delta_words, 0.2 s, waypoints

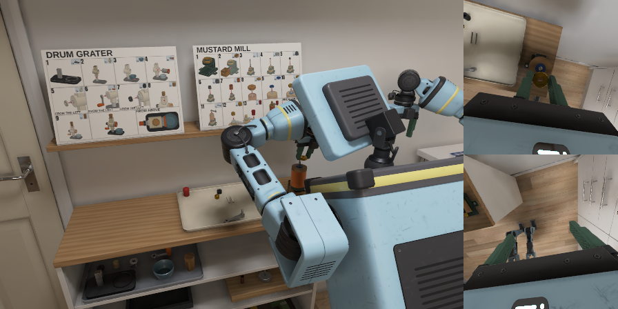R 627 399 1078, 0 100 0, 97 0 26, 110. L 270 467 1047, -10 93 36, 97 0 26, 31. Base. Camera 674, 0 40 92, 100 1 0

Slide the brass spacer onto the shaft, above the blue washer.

R right 0 L left 2 down 1 away 8 close 8 B500500500
